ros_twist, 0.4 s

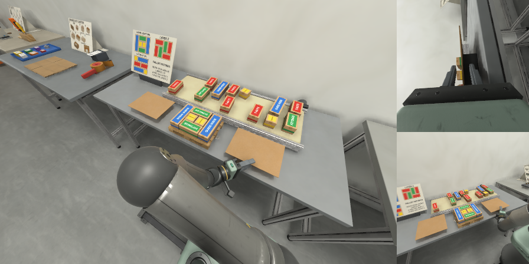R 350 120 -6, 76 -65 0, 0 0 -100, 32. Base. Camera -2 188 550, 55 32 -78, 50 -86 0

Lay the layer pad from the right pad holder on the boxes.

twist: {linear: {x: 0.001, y: -0.001, z: 0.000}, angular: {x: 0.00, y: 0.00, z: 0.00}}
gripper: {position: 0.000}
cmd_vel: {linear: {x: 0.000, y: 0.000}, angular: {z: 0.000}}
